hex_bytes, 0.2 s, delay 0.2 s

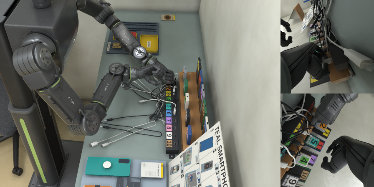R 102 969 1040, 79 14 -60, 61 -17 77, 5, tips 15 27 91, 15 52 92, 5 36 62, -9 34 55, -18 33 50. L 168 1065 1154, 92 39 1, -7 12 99, 0, tips 7 -32 90, 15 -51 92, 6 -37 53, -9 -37 47, -19 -35 43. Base. Camera 1109, 0 71 71, 100 0 0

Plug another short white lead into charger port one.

8028047FF800800800F0E80080080080080080080080080080080080080080080080880280382981A796FFF800800800800800800800800800800800800800800800800800800
